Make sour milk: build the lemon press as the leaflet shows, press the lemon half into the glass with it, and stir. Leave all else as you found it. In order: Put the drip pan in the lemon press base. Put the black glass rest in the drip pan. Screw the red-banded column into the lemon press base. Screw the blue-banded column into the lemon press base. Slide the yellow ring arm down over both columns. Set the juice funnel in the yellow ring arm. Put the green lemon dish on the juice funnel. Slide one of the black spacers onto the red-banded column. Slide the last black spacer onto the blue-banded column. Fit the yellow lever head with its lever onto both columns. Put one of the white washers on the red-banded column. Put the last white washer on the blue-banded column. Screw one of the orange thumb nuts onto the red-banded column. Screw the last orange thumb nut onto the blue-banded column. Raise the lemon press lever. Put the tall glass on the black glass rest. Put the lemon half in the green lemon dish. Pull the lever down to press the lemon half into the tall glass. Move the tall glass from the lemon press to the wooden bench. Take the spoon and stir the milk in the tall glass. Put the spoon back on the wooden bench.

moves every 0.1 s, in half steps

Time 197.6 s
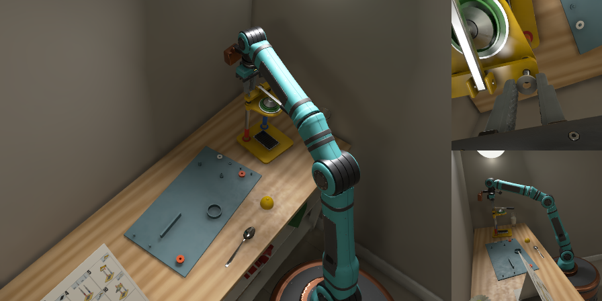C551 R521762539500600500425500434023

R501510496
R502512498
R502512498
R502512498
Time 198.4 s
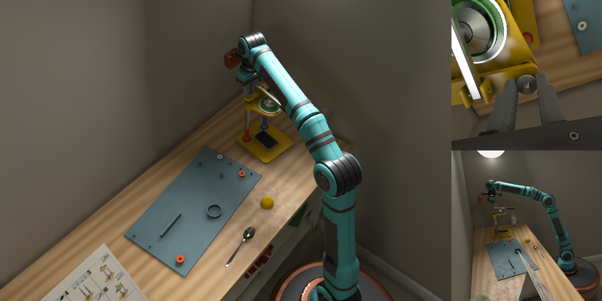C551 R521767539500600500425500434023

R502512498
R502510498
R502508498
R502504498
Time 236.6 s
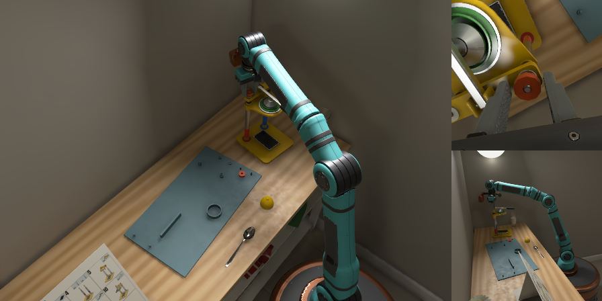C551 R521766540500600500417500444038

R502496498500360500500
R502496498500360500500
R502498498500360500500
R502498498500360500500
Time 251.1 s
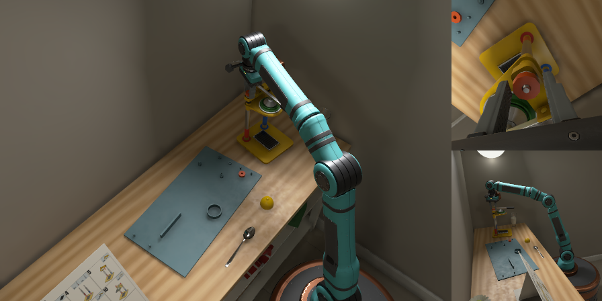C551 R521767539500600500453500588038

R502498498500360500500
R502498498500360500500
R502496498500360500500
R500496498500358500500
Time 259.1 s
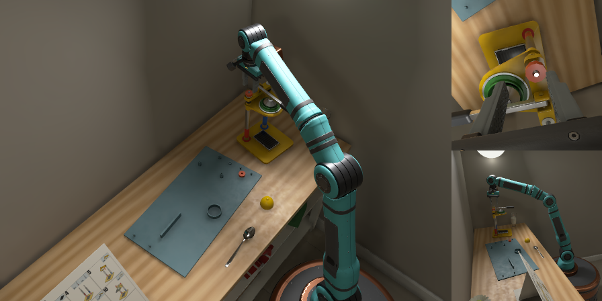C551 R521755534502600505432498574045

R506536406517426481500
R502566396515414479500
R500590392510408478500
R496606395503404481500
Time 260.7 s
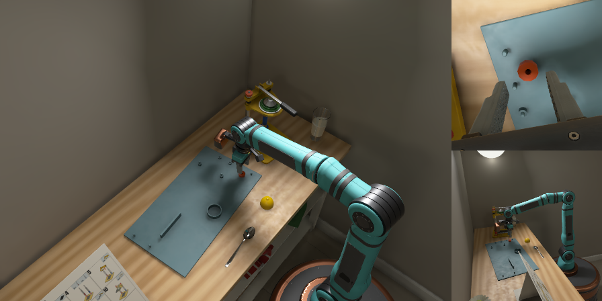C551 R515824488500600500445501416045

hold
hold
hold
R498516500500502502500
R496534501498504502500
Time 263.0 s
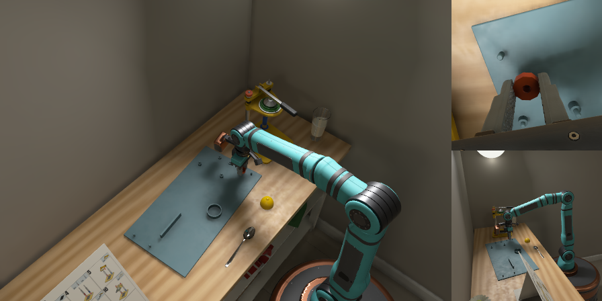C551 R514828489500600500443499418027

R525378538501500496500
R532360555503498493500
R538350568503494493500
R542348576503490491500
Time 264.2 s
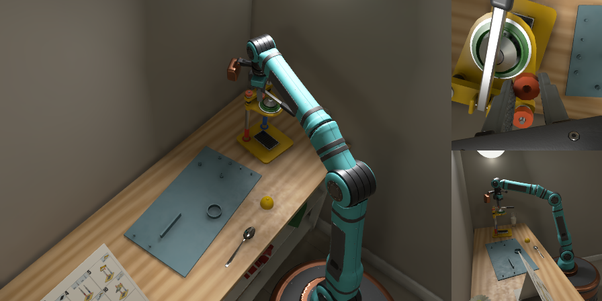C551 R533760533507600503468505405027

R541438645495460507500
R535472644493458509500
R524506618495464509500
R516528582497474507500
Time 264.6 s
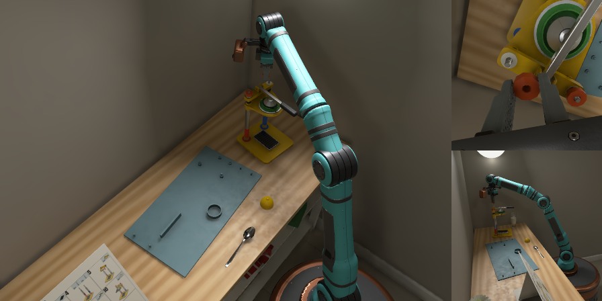C551 R538756555501600500489500401027

R508528543499486504500
hold
hold
hold
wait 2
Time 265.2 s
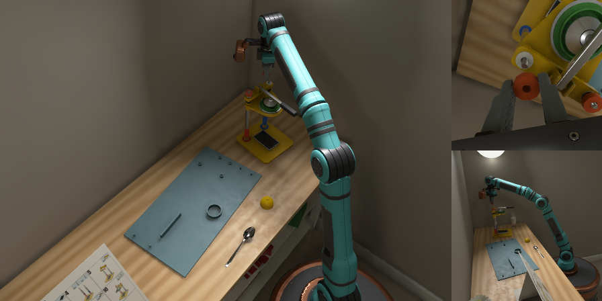C551 R539759559500600500493500400027

R500498498
hold
R498498498
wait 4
R503496495
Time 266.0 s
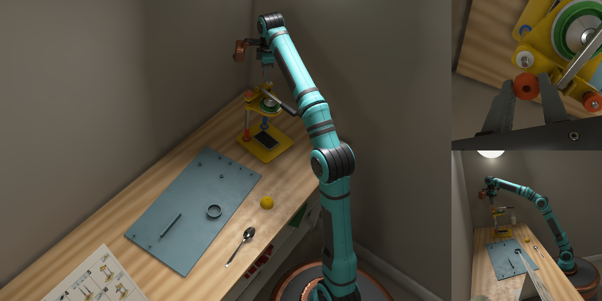C551 R539759559500600500493500400027

R507498495
R509500494
R511502496
R511502496
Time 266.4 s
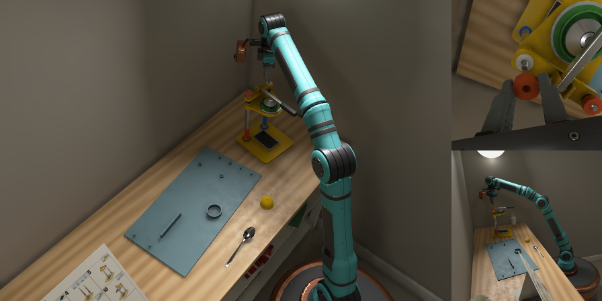C551 R540759559500600500493500400027

R513502496
R513502496
R513500496
R510502496
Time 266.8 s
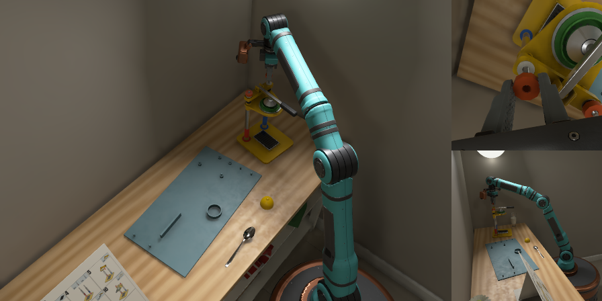C551 R542760559500600500493500400027

R506506497
R501508496
R499510496
R499510496
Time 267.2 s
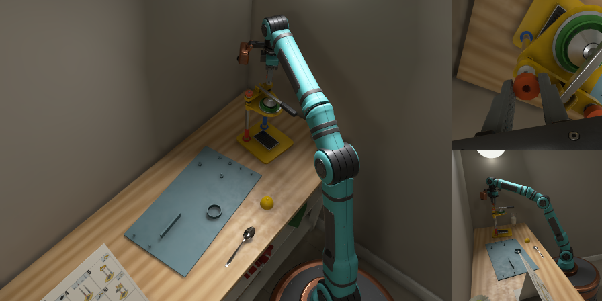C551 R543762558500600500493500400027

R500510498
R500510498
R502510498
R501512496
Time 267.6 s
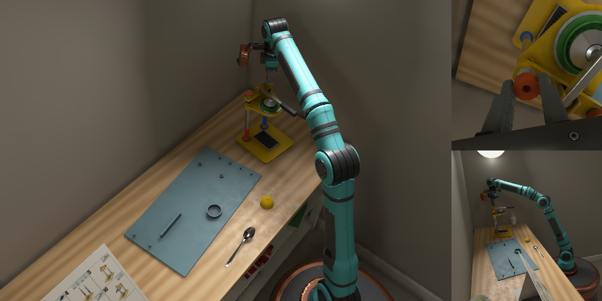C551 R543764558500600500493500400027

R501512496
R500508498
R500504498
hold
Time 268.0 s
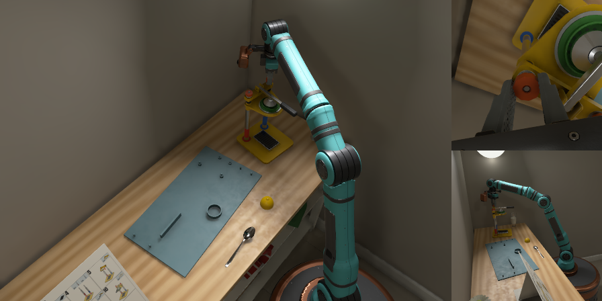C551 R543766558500600500493500400027

hold
hold
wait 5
R500498498500546500500
R500498498500590500500
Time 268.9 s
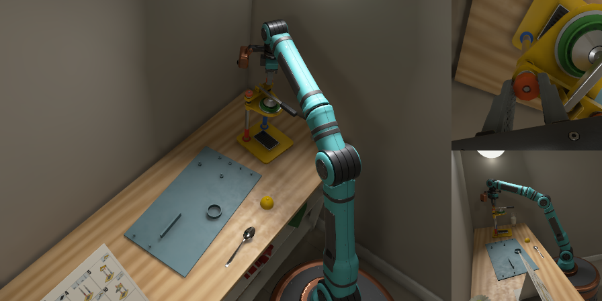C551 R543766558500600500489500401027

R499498496500628500500
R499498496500638500500
R499498496500640500500
R499498496500640500500
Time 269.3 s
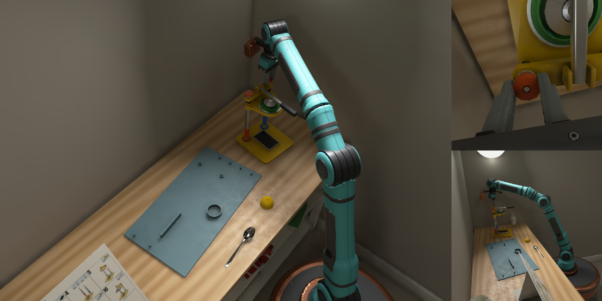C551 R543766558500600500423500436027

R499498496500640500500
R499498496500642500500
R500498498500642500500
R500498498500642500500
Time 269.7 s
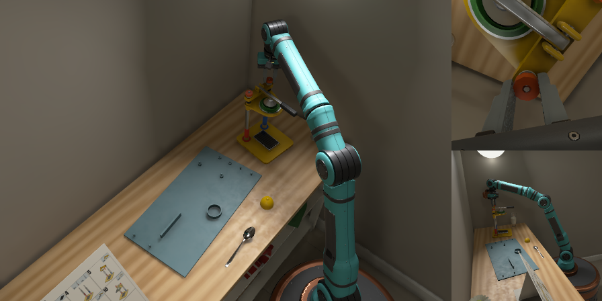C551 R543766558500600500401500512027

R500498498500642500500
R499498496500642500500
R499498496500640500500
R499498496500640500500
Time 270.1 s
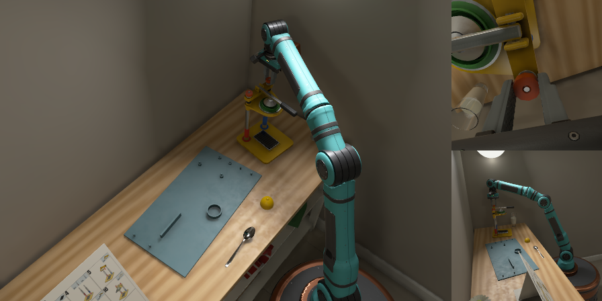C551 R543766558500600500441500581027

R499498496500640500500
R500498498500642500500
R500498498500642500500
R500498498500642500500
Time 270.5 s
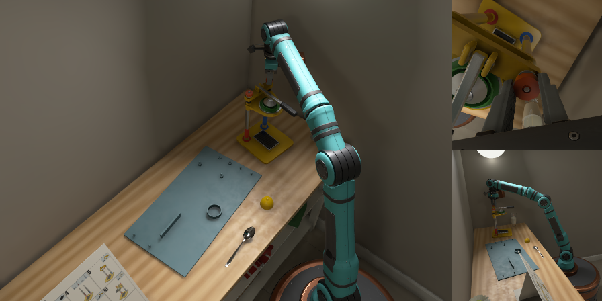C551 R543766558500600500519500598027

R500498498500632500500
R499498496500592500500
hold
hold
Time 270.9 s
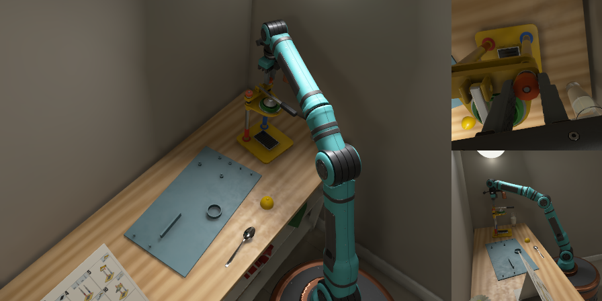C551 R543766558500600500571500571027

hold
hold
R500498498500502500511
hold
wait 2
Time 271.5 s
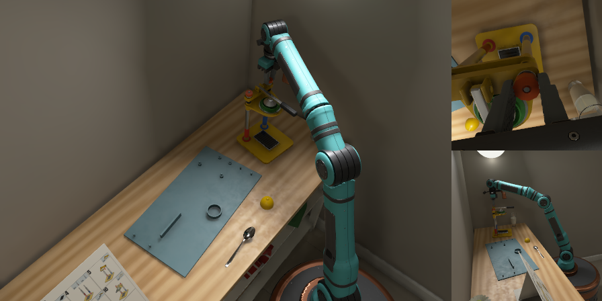C551 R543766558500600500572500569027

hold
hold
hold
R501496496
R501496496500488500500
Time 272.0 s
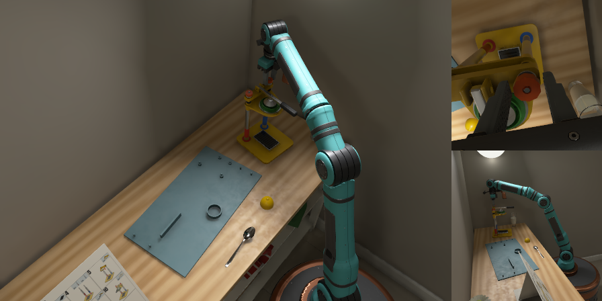C551 R543766558500600500572500569038

R501496496500448500500
R500498498500404500500
R500498498500372500500
R500498498500360500500
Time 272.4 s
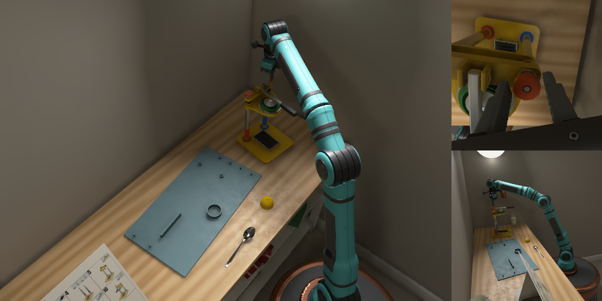C551 R543766558500600500537500593038

R499496496500356500500
R499496496500356500500
R500496498502356500500
R500496498502356500500
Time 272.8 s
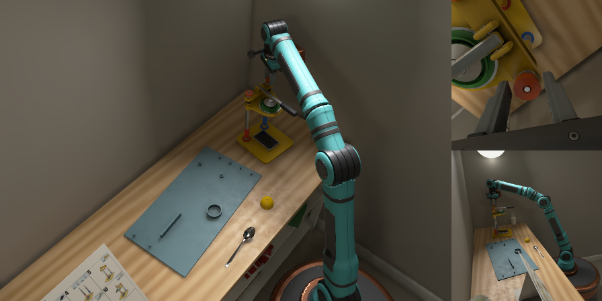C551 R543766558500600500456500590038

R500496498502356500500
R501498496500356500500
R501498496500356500500
R502498498500356500500
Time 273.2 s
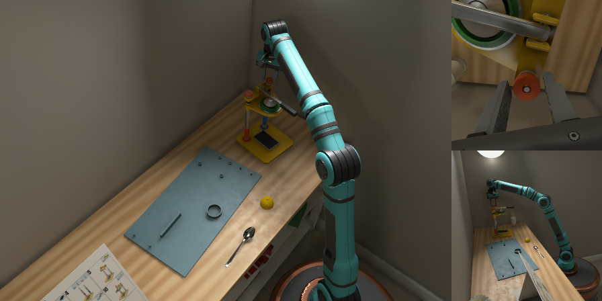C551 R543766558500600500404500527038

R500496498500356502500
R500496498500356502500
R500498498500356500500
R500498498502356500500
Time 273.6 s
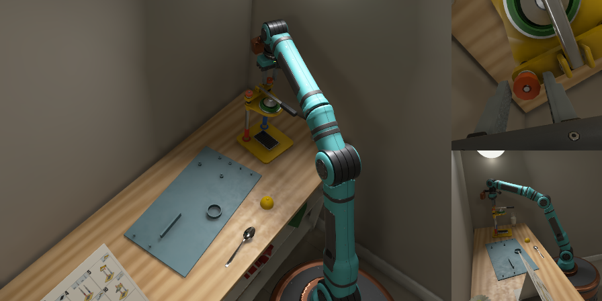C551 R543766558500600500415500447038

R499498496500356500500
R499496496500356500500
R502496498500356500500
R500498498500356500500
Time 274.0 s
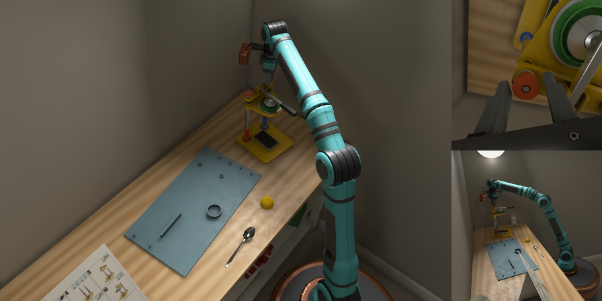C551 R543766558500600500483500402038

R502498498500356500500
R500498498500356500500
R500496498500356500500
R500496498500356500500
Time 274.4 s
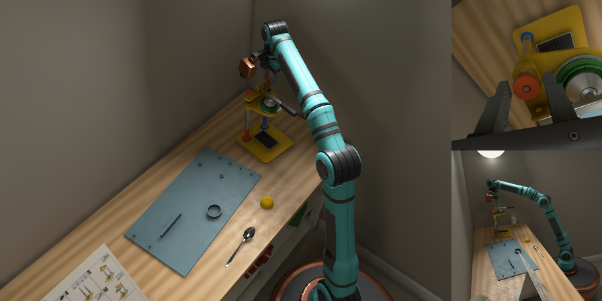C551 R543766558500600500562501421038

R500498498500356498500
R499498496500368498500
R499498496500408498500
R499498496500452500500
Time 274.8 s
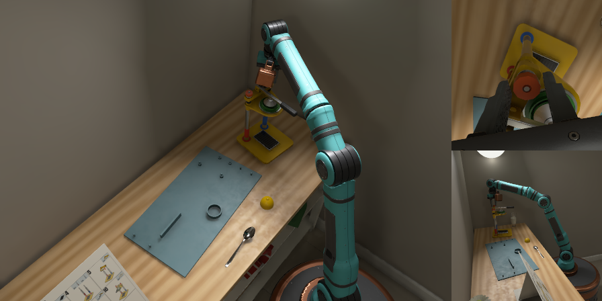C551 R543766558500600500599500485038

hold
hold
hold
R502496498500500500477
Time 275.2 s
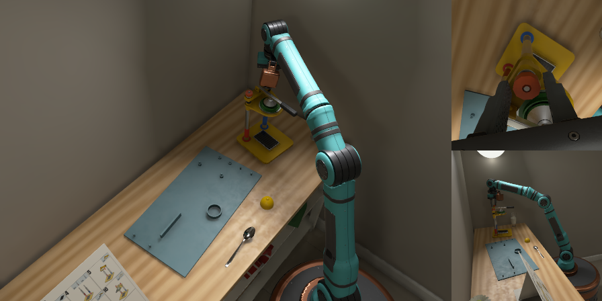C551 R543766558500600500600500492037

hold
hold
hold
hold
R500496498500530500500
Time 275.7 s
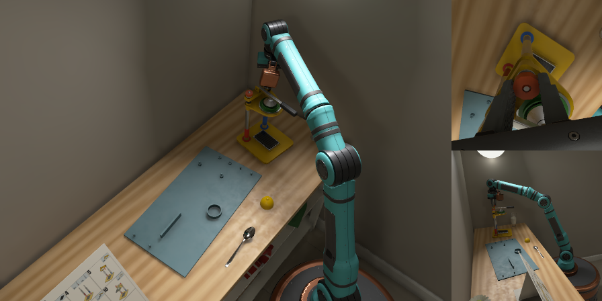C551 R543766558500600500600500492027

R500498498500574500500
R500498498500616500500
R500498498500636500500
R500498498500642500500
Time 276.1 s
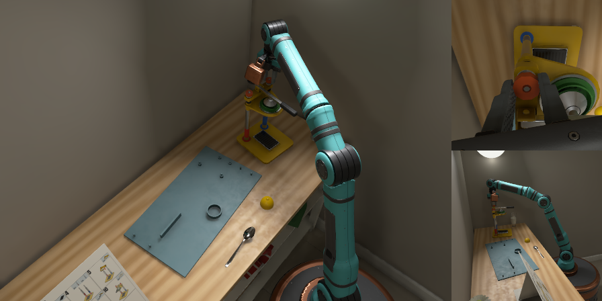C551 R543766558500600500576500434027

R500498498500644500500
R502498498500644500500
R502498498500644500500
R502498498500644500500
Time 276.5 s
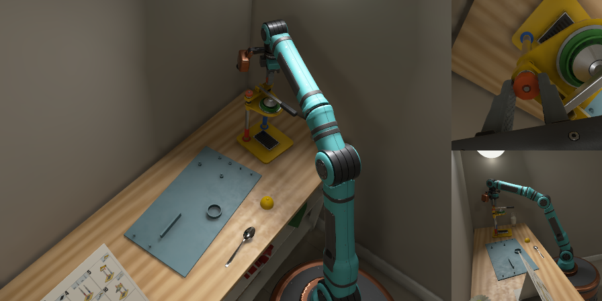C551 R543766558500600500502500400027

R502498498500644500500
R502498498500644500500
R502498498500644500500
R502498498500644500500
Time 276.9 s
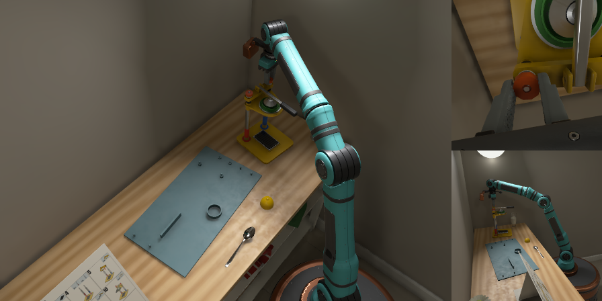C551 R543766559500600500427500431027

R502498498500644500500
R502498498500644500500
R501498496500644500500
R501498496500644500500
